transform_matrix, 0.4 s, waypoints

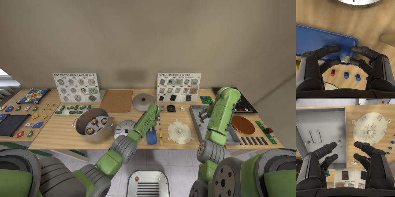R 455 -413 202, 0 0 -100, 0 100 0, 43, tips 18 -30 146, 18 30 146, -18 30 146, -18 -30 146. L 484 -24 12, -2 7 -100, 96 27 0, 22, tips 18 19 131, 18 -19 131, -18 -19 131, -18 19 131. Base. Head 0 49. Camera 111 -2 831, 65 0 -76, 0 -100 0
right matrix: -1.000 0.000 0.001 0.455 0.000 1.000 0.001 -0.413 -0.001 0.001 -1.000 0.202; gripper: 0.043; thumb: 0.018 -0.030 0.146; index: 0.018 0.030 0.146; middle: -0.018 0.030 0.146; ring: -0.018 -0.030 0.146
left matrix: -0.268 0.963 -0.024 0.484 0.961 0.269 0.067 -0.024 0.071 -0.005 -0.997 0.012; gripper: 0.022; thumb: 0.018 0.019 0.131; index: 0.018 -0.019 0.131; middle: -0.018 -0.019 0.131; ring: -0.018 0.019 0.131
base: 0.000 0.000 0.000
head: 0.001 0.861

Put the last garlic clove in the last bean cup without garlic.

right matrix: -1.000 0.000 0.002 0.455 0.000 1.000 0.001 -0.412 -0.002 0.001 -1.000 0.202; gripper: 0.044
left matrix: -0.267 0.963 -0.022 0.484 0.961 0.268 0.066 -0.024 0.070 -0.004 -0.998 0.008; gripper: 0.018; thumb: 0.018 0.015 0.131; index: 0.018 -0.016 0.131; middle: -0.018 -0.016 0.131; ring: -0.018 0.016 0.131
base: 0.000 -0.001 0.000
head: -0.002 0.861
